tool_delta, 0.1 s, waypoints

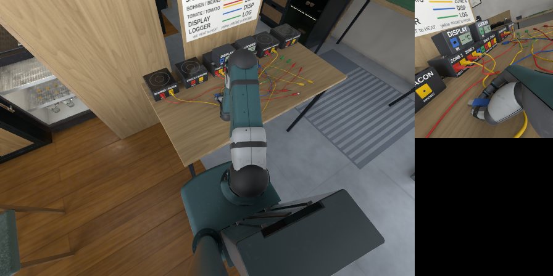R 64 769 717, -58 50 64, 74 0 67, 6, tips 17 32 124, 16 61 124, 7 45 62. Base. Head -22 62. Camera 1579, 0 88 47, 100 0 0

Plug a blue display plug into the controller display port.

R499500500500500500501t500499500i500502500m500500500 B500500500
